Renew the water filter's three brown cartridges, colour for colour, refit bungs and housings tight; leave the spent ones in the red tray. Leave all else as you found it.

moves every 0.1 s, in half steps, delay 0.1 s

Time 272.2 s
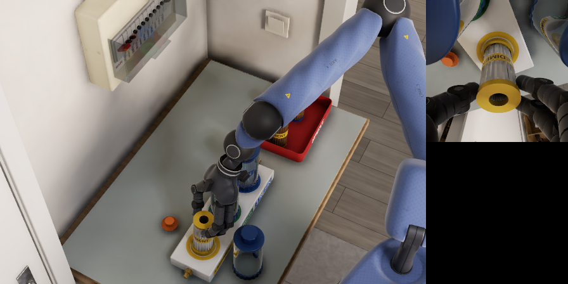C550 R484858483467592479550498413045t500467675i515534678m485533677e596757567

R502520496
R502508496
R502498498
R502496496
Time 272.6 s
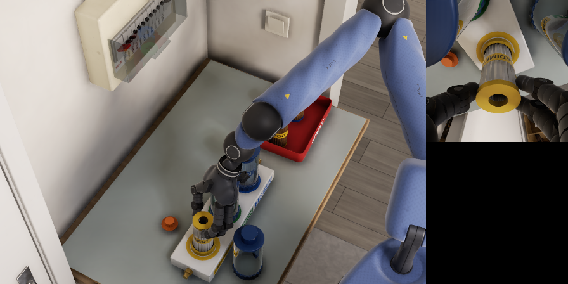C550 R484858483467592479550498413045t500466675i515534677m485533677e596757567

hold
hold
hold
R500498498t500516496i500487497m500488497
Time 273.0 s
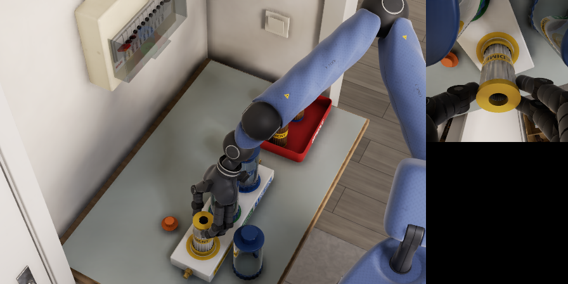C550 R484858483467592479550498413045t500466675i515534678m485533677e596757567

Rt500501500i500499500m500499500
Rt500498500i500501500m500501500
R500496496t500498500i500502500m500502500
R498488496t500497500i500503500m500503500
R498472496500498500500
R500444498e522474492
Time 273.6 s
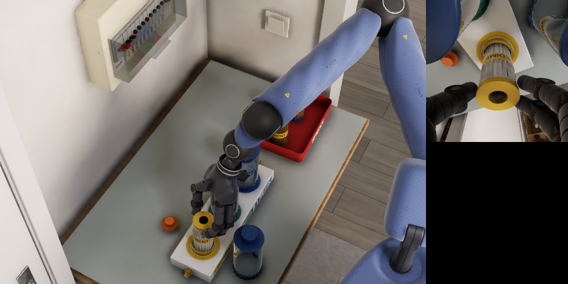C550 R484856483467592479550498413052t500462676i515537678m485536677e596756567

R500428498i500501500m500502500e528462487
R500446496t500499500i500501500
Rt500498501
R498498498i500501500m500501501
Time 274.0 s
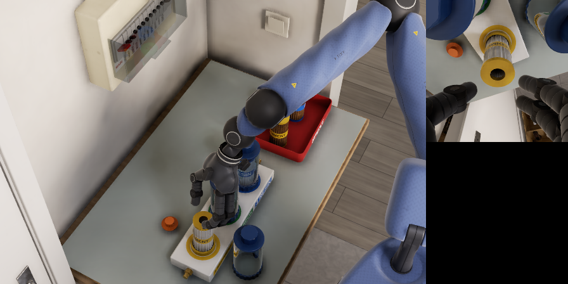C550 R485845483467592479551498414055t500461676i515538678m485538677e600750564

Rm500501501
R496496500500502498500t500504500i500496500m500497500
R480490510502508494500t500512500i500488500m500488500
R459486527506514490500t500512500m500488500
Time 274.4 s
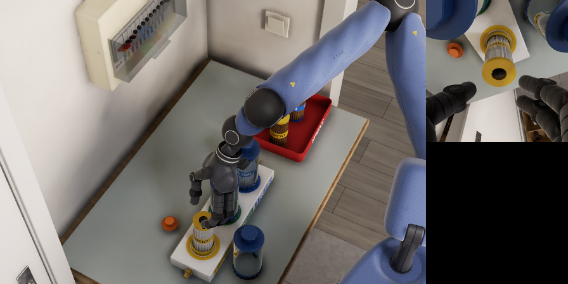C550 R484845484468592479550498413053t500461677i515537678m485538678e600750564

R437486543508518486500t500511500i500488500m500488500
R425490556508518484500t500504499i500497499m500497499e439476463
R421500560506520486500t500514496i500489497m500490497e435484463
R425516558506520486500t500504499i500497499m500497499
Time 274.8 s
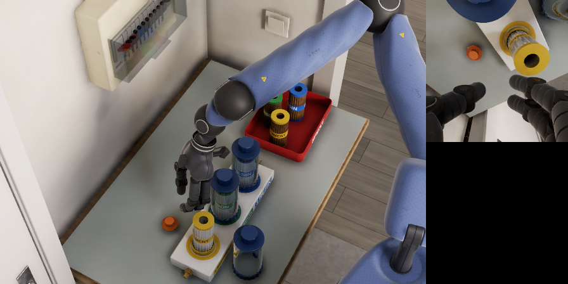C550 R471843495476596486539496408030t500473676i515526678m485526678e589745558

R439544547506520486500t500511497i500491498m500491498
R453570535506518486500t500498501i500502501m500502501
R472590519506518486500t500495502i500503502m500503502
R488598504506520486500m500504502e434542489
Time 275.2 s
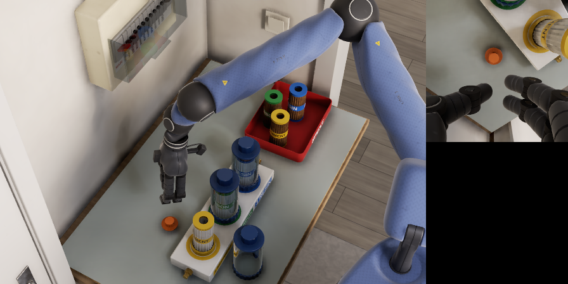C550 R459854505485598491525495403016t500481674i515520676m485520676e574747553

R496600498506520486500e438544489
R498596496504518486500e440548491
R498582496502518484500e444546491
R498562498502518486500
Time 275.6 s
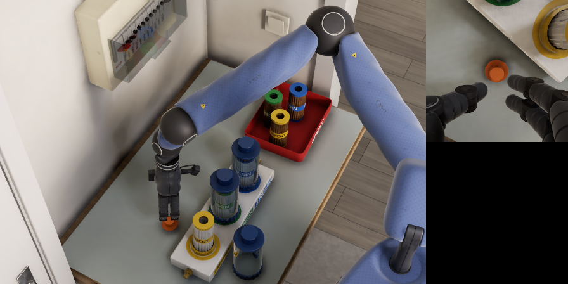C550 R459875505495600494511495401025t500475676i515523678m485523678e561756551

R500532498502512492500
hold
hold
hold
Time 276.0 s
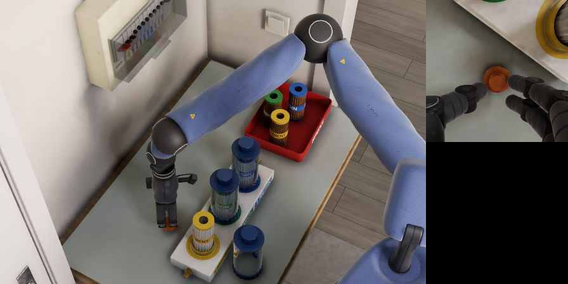C550 R459881505500600495504495400025t500475676i515523678m485523678e555761550

R498518498
R498538496
R498540496
R500524496
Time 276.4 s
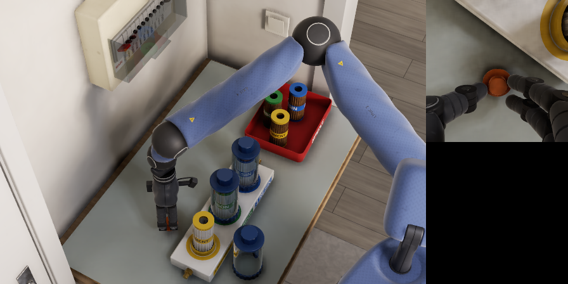C550 R458886505500600495504495400025t500475676i515523678m485523678e553764550

R500510498
hold
R500498498
hold
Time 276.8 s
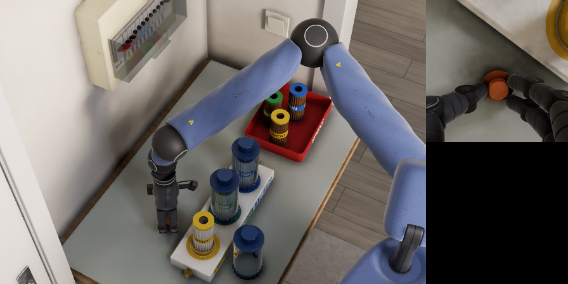C550 R458888505500600495504495400025t500475676i515523678m485523678e553766551

hold
Rt500507500i500495500m500493500
R500498498500498500500t500510500m500490500
Rt500505500i500495500m500495500
Rt500501499i500498499m500500499
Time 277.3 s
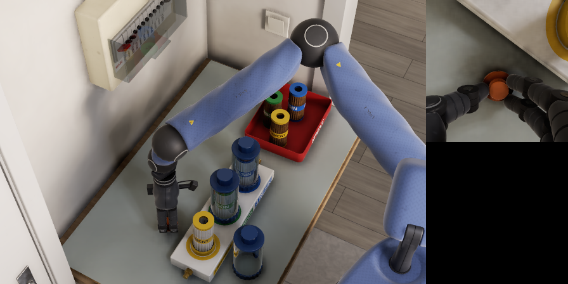C550 R459888505500600495504495400019t500479677i515521678m485519678e553766551

Rt500510495i500491496m500493496
R500496496t500520491i500484494m500485494
R500476496500496500500t500527487i500479492m500480492
R500452496500490500500
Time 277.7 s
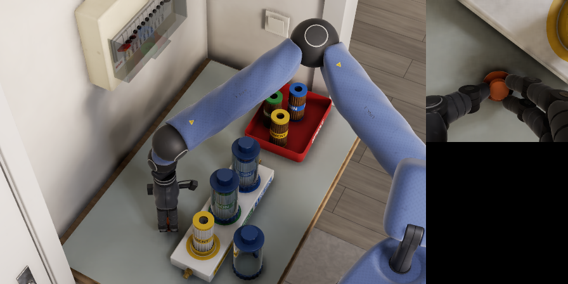C550 R459888505500600495505495400016t500480676i515520678m485518677e553766551

R500424496500480500500t500525488i500479492e512446476
R502404494500472498500
R504390492502468498500
R508390488502468500500
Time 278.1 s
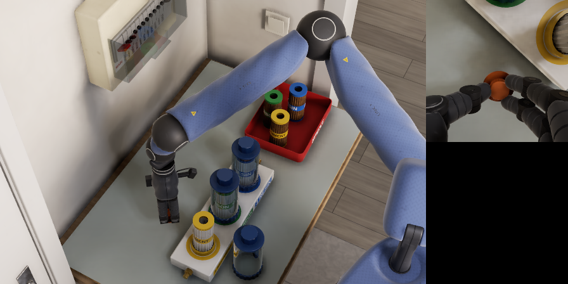C550 R459874505501600495518495402014t500481676i515520678m485517677e556755547

R512392484500468500500
R518394478500466498500e527430463
R527400469500466498500e531430461
R539410457500468498500e535436465
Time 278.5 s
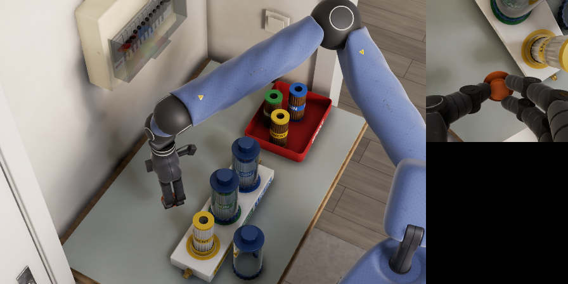C550 R461851502501600496541495409014t500481676i515520678m485517677e562740540

R553436441500468498500e538452479
R565460429500468498500e534464489
R567484429500468498500e530476497
R561496437500468498500e524486500
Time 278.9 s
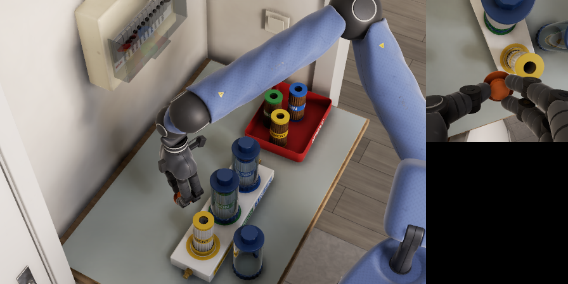C550 R472837491503600497561496421014t500481676i515520678m485517677e570729535

R539512455500468498500e508496500
R518522476498470498500e498504502
R504518490498480498500e494506504
hold
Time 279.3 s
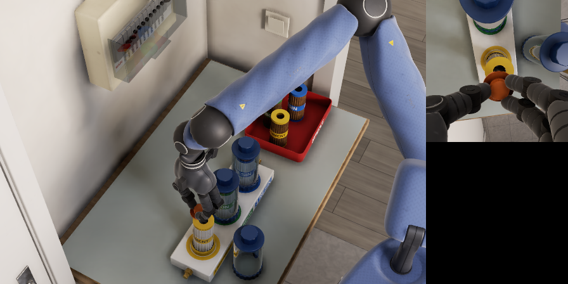C550 R481839482504600497578496437014t500481676i515520678m485517677e573726534

hold
hold
hold
hold
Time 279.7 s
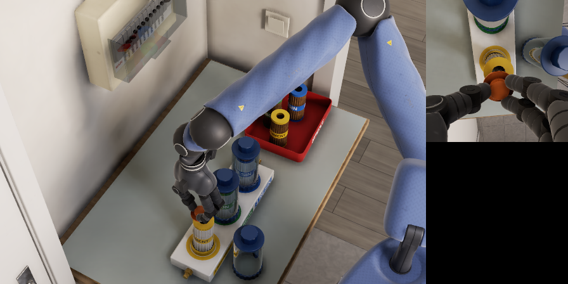C550 R481840481504600497580495440014t500481676i515520678m485517677e573727534

R498498496
hold
R498498496
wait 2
R506520504
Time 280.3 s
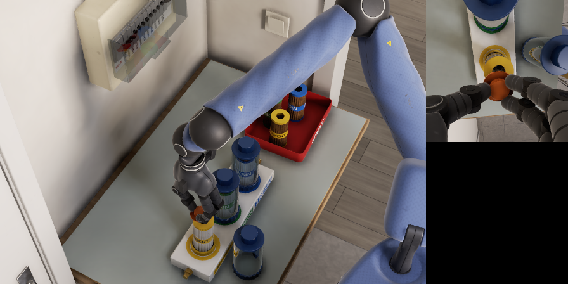C550 R481840481504600497580495440014t500481676i515520678m485517677e573727534

R512540508
R512542508
R504530502
R500524496
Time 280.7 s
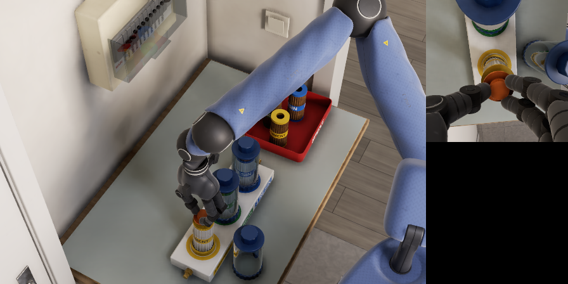C550 R483847483504600497580495440014t500481676i515520678m485517677e572730537

R500522496
R500528498
R500532498
R502526498
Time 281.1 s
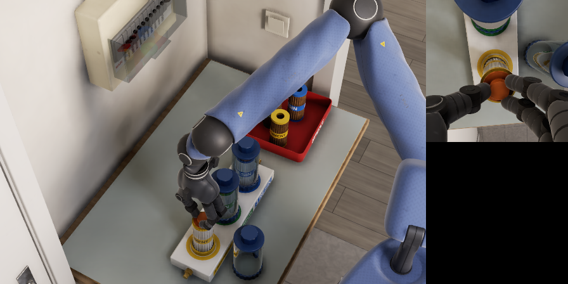C550 R482850483504600497580495440014t500481676i515520677m485517677e571733539

R504524496
R504514496
R504502498500500500500
R504500498e504498500
hold
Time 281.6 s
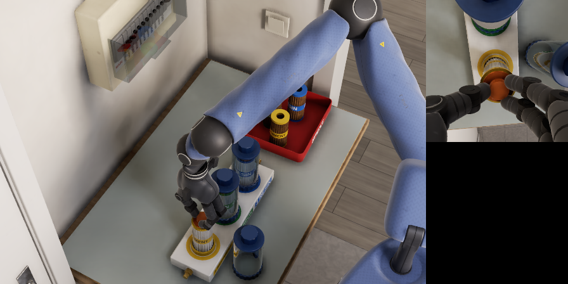C550 R482850483504600497580495440014t500481676i515519677m485516677e571733539

hold
hold
R500498496
R498496496
hold
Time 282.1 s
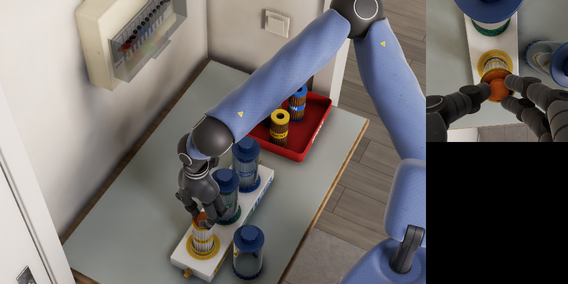C550 R483850483504600497580495440014t500481676i515519677m485516677e571732538

hold
Rt500513495i500489497m500491497
Rt500499500i500499500m500499500
Rt500498500i500501500m500501500
R500496498t500498500i500503500m500503500
Rt500497500i500504500m500504500
